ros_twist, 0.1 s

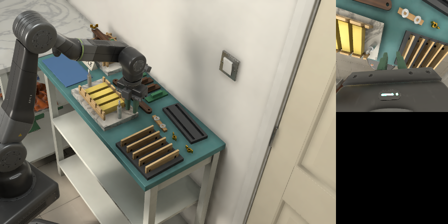R 510 -184 119, 0 1 -100, 9 -100 -1, 24. Base. Camera -471 -981 1234, 63 40 -66, 59 -80 7

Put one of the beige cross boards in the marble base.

twist: {linear: {x: -0.070, y: -0.124, z: -0.094}, angular: {x: 0.03, y: -0.01, z: -0.80}}
gripper: {position: 0.024}
cmd_vel: {linear: {x: 0.000, y: 0.000}, angular: {z: 0.00}}
